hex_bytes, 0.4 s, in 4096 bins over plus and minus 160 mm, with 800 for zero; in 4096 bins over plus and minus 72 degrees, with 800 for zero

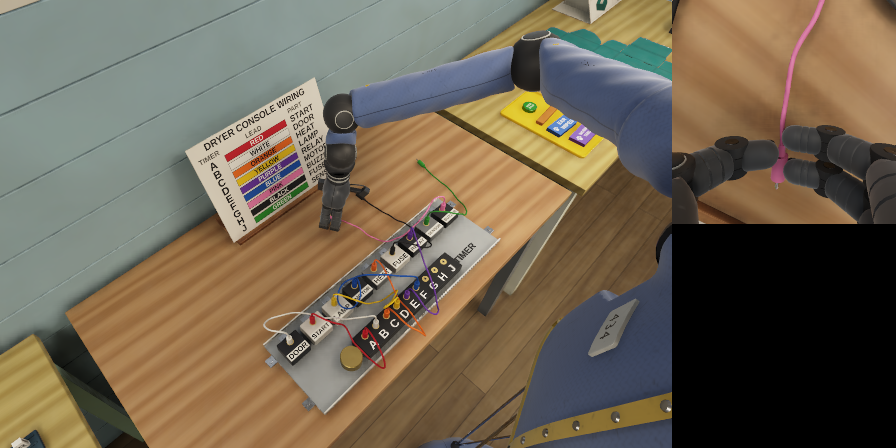R -26 999 766, -9 100 0, -23 -2 -97, 3, tips 0 -16 159, 15 8 159, -15 11 161. Base. Camera 1031, -1 80 60, 100 2 0

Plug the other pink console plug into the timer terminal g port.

9BF6C74B17B174C9DEFFF8008008008008008008008008007FF7FF7FE
